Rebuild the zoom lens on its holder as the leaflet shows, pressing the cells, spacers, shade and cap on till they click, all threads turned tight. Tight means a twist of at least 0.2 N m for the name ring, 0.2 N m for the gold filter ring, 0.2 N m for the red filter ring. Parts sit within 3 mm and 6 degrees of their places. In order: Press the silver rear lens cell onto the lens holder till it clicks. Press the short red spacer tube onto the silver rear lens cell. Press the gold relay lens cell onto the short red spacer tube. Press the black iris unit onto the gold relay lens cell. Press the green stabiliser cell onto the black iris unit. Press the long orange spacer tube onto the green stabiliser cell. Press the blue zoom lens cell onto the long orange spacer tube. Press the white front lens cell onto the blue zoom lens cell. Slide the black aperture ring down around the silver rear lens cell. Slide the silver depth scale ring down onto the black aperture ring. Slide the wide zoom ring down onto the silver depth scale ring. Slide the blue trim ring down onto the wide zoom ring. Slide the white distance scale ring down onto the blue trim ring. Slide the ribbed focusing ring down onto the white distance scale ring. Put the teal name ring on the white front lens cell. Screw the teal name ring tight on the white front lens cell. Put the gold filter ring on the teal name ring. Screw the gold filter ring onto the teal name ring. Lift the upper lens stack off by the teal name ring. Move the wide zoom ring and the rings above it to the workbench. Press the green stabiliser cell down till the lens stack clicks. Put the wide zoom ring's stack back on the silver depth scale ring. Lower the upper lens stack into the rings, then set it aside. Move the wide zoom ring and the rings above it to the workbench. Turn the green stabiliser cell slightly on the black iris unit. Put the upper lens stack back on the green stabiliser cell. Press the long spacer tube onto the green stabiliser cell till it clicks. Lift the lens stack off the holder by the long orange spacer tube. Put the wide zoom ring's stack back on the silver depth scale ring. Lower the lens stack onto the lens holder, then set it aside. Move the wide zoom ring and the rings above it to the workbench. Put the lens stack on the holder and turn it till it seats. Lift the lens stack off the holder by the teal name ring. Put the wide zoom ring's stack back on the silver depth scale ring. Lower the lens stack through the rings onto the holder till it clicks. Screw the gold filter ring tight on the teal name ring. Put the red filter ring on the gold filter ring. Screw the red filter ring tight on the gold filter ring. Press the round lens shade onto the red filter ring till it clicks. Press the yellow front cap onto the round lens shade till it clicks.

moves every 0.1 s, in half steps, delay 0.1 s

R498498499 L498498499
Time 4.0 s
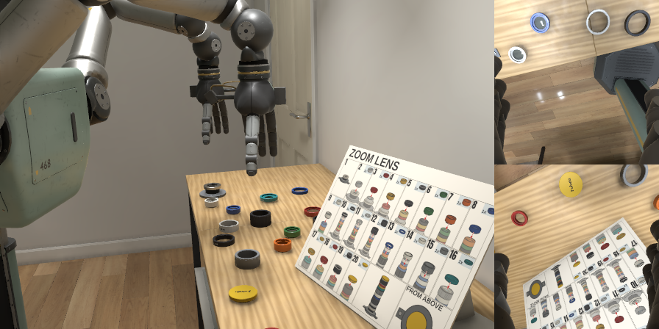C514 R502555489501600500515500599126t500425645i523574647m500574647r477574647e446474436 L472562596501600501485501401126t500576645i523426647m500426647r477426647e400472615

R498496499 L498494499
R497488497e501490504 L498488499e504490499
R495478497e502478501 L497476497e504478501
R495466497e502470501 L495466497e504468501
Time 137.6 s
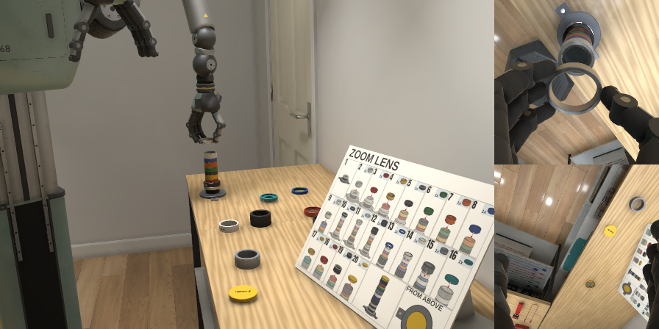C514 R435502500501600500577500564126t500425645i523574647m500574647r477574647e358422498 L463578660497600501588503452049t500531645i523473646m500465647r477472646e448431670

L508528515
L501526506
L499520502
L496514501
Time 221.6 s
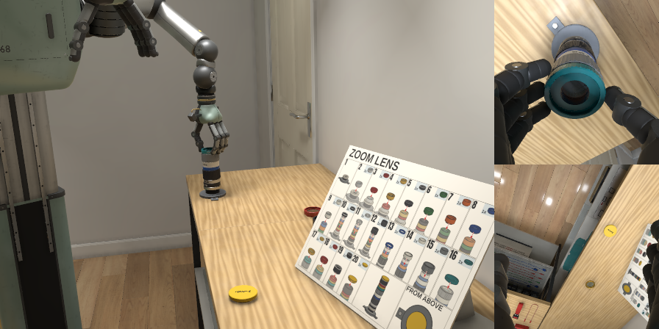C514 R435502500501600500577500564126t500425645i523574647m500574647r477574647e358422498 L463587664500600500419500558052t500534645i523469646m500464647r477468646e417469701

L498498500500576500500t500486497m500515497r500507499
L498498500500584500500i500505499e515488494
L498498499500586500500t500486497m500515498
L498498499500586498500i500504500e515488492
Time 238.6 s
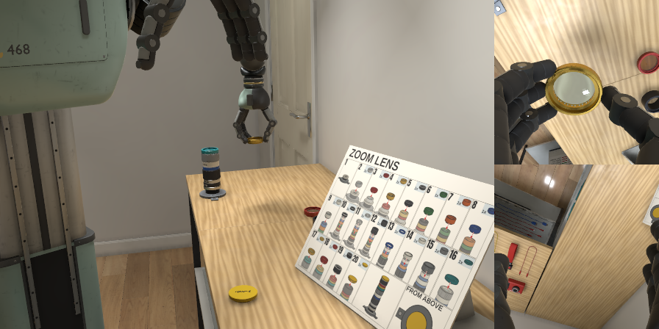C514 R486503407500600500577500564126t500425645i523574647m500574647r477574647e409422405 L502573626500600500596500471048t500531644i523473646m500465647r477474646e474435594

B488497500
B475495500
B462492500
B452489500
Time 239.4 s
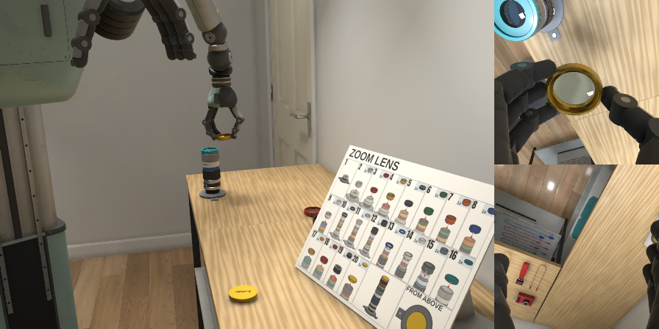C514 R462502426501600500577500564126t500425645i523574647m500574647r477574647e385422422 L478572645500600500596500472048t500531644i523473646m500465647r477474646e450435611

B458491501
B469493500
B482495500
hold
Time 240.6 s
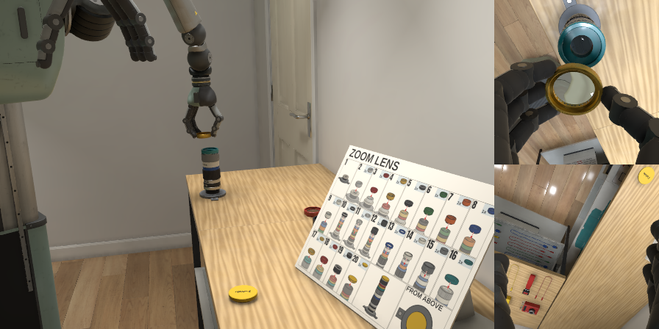C514 R445502438501600500577500564126t500425645i523574647m500574647r477574647e369422435 L461573657500600500596500472048t500531644i523473646m500465647r477474646e433435624

hold
L505504513
L510512526
L511522528
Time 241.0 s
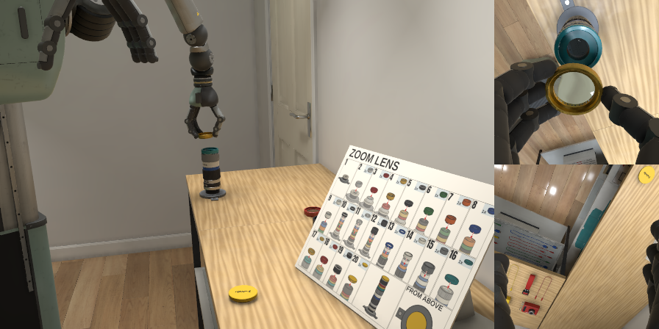C514 R446503437500600500577500564126t500425645i523574647m500574647r477574647e369423435 L462573658500600500596500472048t500531644i523473646m500465647r477475646e434436624

L509528522
L506530515
L502528508
L499520502
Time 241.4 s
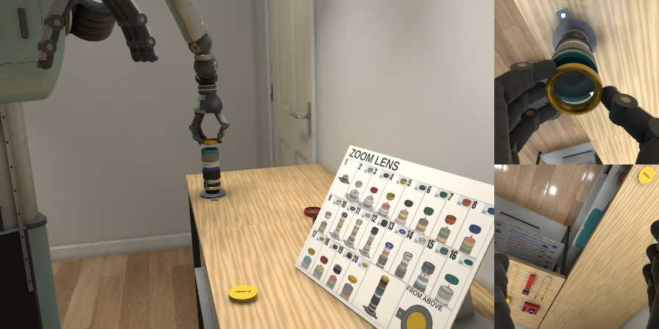C514 R446503438501600500577500564126t500425645i523574647m500574647r477574647e369422435 L465580663500600499596500472048t500531644i523473646m500465647r477475646e437442627

L498514500
L496510499
L496508499
L496506501
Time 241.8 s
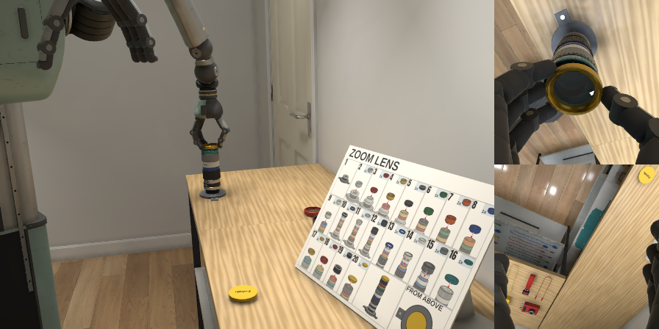C514 R446503438501600500577500564126t500425645i523574647m500574647r477574647e369422435 L465583663500600500596500472048t500531644i523473646m500465647r477475646e438446629

R496498501 L498504500
L501502498
hold
L500502498
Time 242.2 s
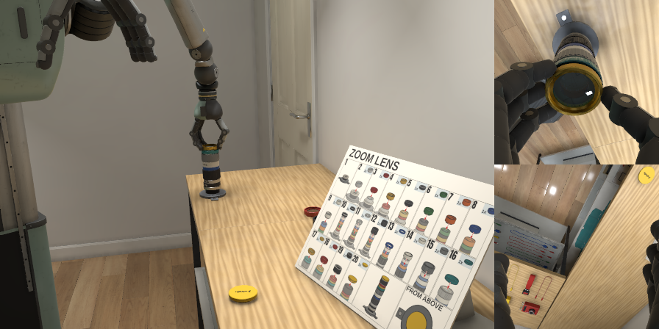C514 R446502438501600500577500564126t500425645i523574647m500574647r477574647e369422435 L465584663500600500596500472048t500531645i523473646m500465647r477475646e439447629

hold
hold
L498502499
hold
L498502499
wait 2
L498502499500516498500
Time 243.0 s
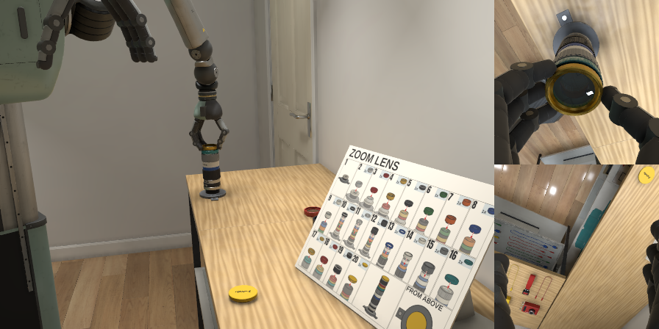C514 R446503438501600500577500564126t500425645i523574647m500574647r477574647e369422435 L464584663500600500596500472048t500531645i523473646m500465647r477475646e439447629

L496502499500536498500
L496502499500558500500
L496502499500576500500e528502489
L496502499500584498500
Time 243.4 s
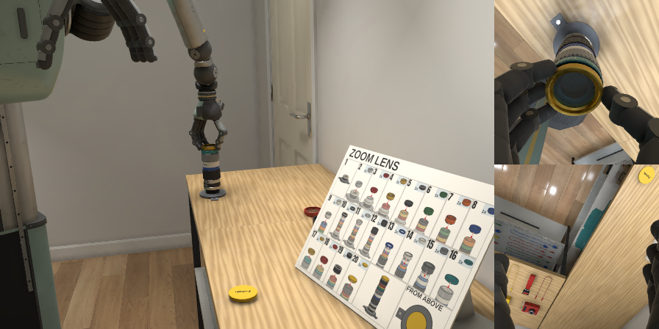C514 R446503438501600500577500564126t500425645i523574647m500574647r477574647e369422435 L464584663499600501582501443048t500531645i523473646m500465647r477475646e442446627

L496502499498586499500
L496500501498584499500
L496502501500580498500
L496502501500550500500
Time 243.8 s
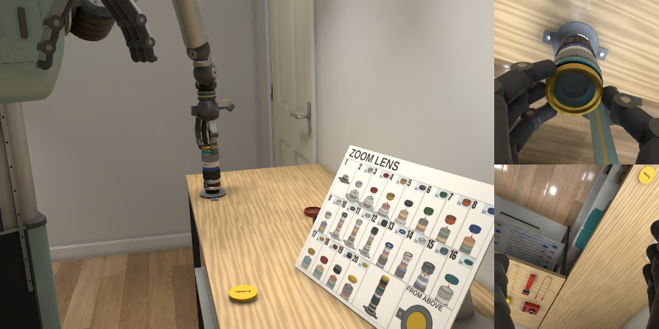C514 R446503438501600500577500564126t500425645i523574647m500574647r477574647e369422435 L464584663500600500532500405048t500531645i523473646m500465647r477475646e449446624

hold
hold
hold
L498500499t500493499i500503500m500508499r500501500
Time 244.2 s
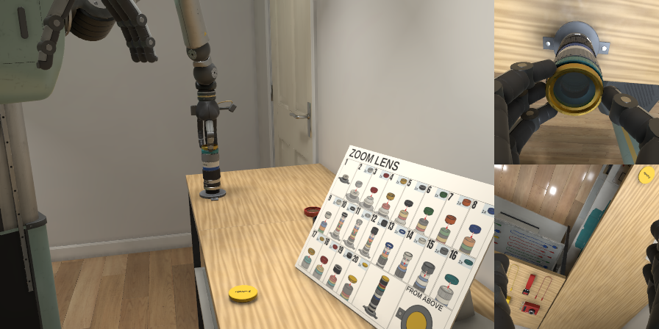C514 R446503438501600500577500564126t500425645i523574647m500574647r477574647e369422435 L464585663500600501518501402048t500531645i523473646m500465647r477475646e452446622

L498500499498498499500t500499500i500501500m500500501r500500501
Lt500501500i500499500m500499500r500499500
hold
L496500499500500500500t500501500i500499500m500499500r500499500
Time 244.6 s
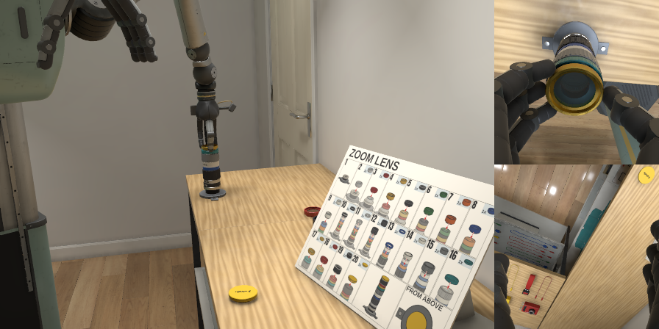C514 R446502438501600500577500564126t500425645i523574647m500574647r477574647e369422435 L464584663500600500519500402051t500533645i523472646m500464647r477474647e451446623

Li500498500m500499500r500498500
Lt500505500i500494500m500495500r500494500
L498498500t500509500i500488500m500493500r500488500
Lt500507499i500491500r500489500
Lt500504500m500497499
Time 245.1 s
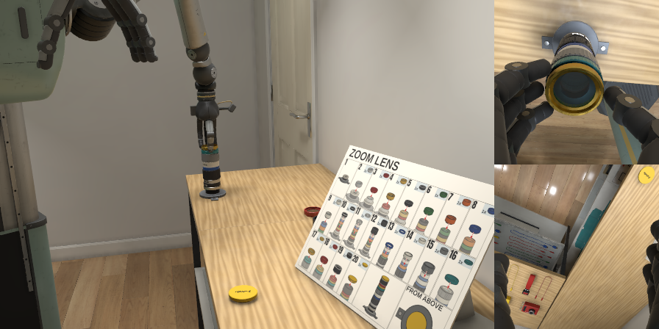C514 R446503438501600500577500564126t500425645i523574647m500574647r477574647e369422435 L464585663500600500519500402059t500537645i523467646m500460647r477469646e451446623

Lm500500499
L498498500500494500500t500503500i500497500m500499499r500496500
L498498500500480500500m500500501e487500507
L498500499500456500500t500502500m500501500
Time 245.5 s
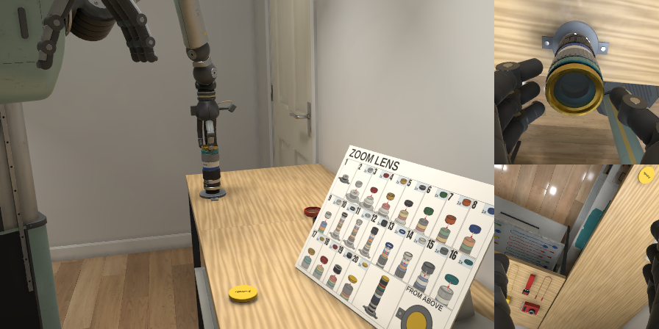C514 R446503438501600500577500564126t500425645i523574647m500574647r477574647e369422435 L464585663500600500521500402066t500541645i523461646m500458646r477461646e451446623

L498500499500424500500
L498500500500404500500
L498498500502394500500e458504522
L498498500500392502500
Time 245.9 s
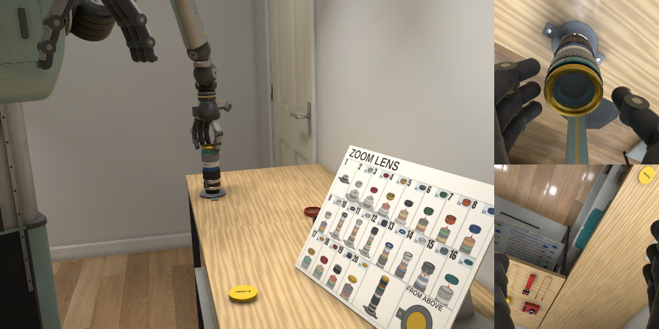C514 R446503438501600500577500564126t500425645i523574647m500574647r477574647e369422435 L464585663500600500567500426067t500543645i523459646m500458646r477459646e445446626

L498498500500392500500
L499500502500396500500
L498500500500396502500e458518520
L498500500500394502500
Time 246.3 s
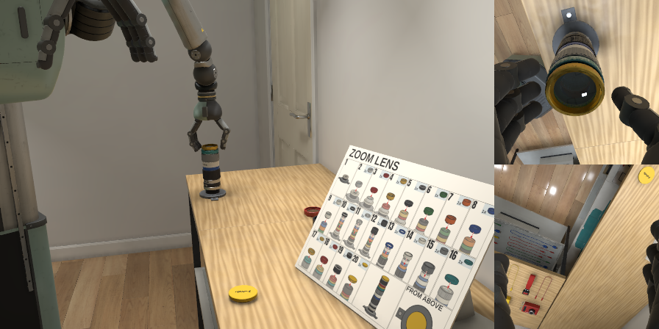C514 R446503438501600500577500564126t500425645i523574647m500574647r477574647e369422435 L464585663500600500600500498067t500543645i523459646m500458646r477459646e435447630

L499498502500392500500
L497498503500394500500
L496500501500396502500
L496500501500412502500
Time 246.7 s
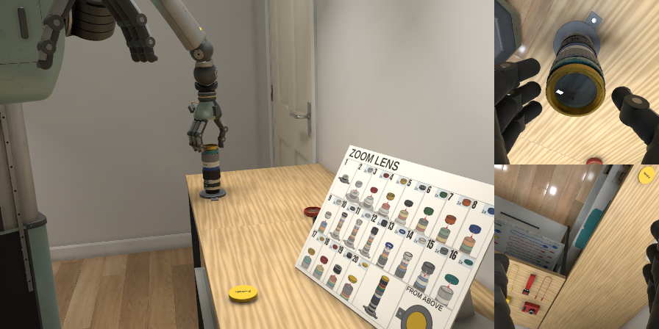C514 R446502438501600500577500564126t500425645i523574647m500574647r477574647e369422435 L464585664500600500570500571067t500543645i523459646m500458646r477459646e425452634

L498498500500452500500
hold
hold
L496498501500484500500
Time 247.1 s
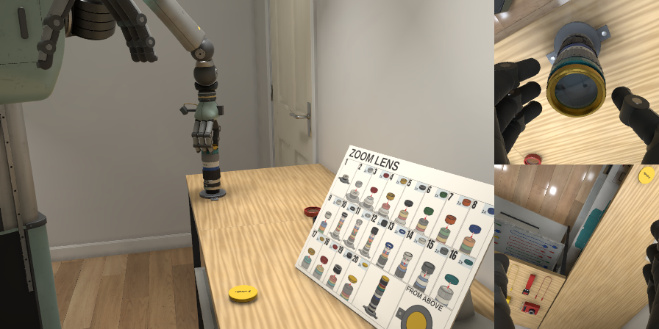C514 R446503438501600500577500564126t500425645i523574647m500574647r477574647e369423435 L464585664500600500535500594067t500543645i523459646m500458646r477459646e422454636

L497498503500464500500
L497500503500434500500e478522509
L495500503500406502500
L495498503500396502500
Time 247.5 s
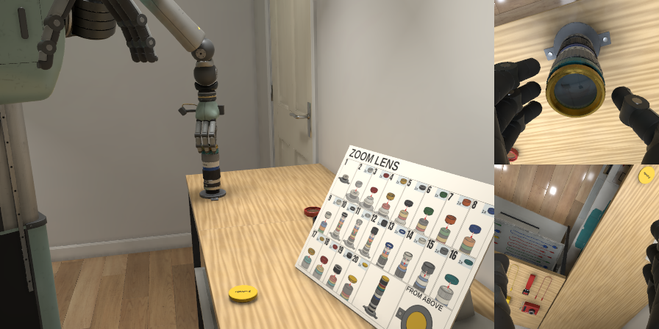C514 R446503438500600500577500564126t500425645i523574647m500574647r477574647e369422435 L464585664500600500508500600067t500543645i523459646m500458646r477459646e419456637

L494498501500394502500e481520507
L496498499500394500500e494504501
L496498499500392500500e502500500
L495498497500394502500e506496499
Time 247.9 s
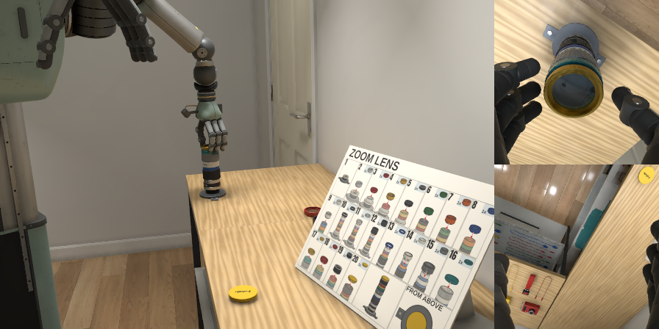C514 R446502438501600500577500564126t500425645i523574647m500574647r477574647e369422435 L464585665500600500442500581067t500543645i523459646m500458646r477459646e414460638

L495498497500394502500e504498499
L496498499500392500500e500500500
L496498499500392500500t500498500i500502500m500502500r500502500e502500500
L496498499500394502500t500497500m500501500r500501500e508494498
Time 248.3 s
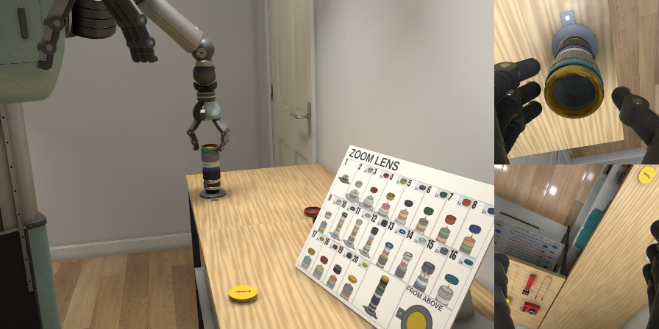C514 R446503438500600500577500564126t500425645i523574647m500574647r477574647e369423435 L463585664500600500400500503067t500543645i523459646m500458646r477459646e414460638

L498498499500400502500t500492499i500504500m500504500r500504500e506496499
L500498498500438500500t500499500i500501500m500501500r500501500
Lm500501500r500501500
hold
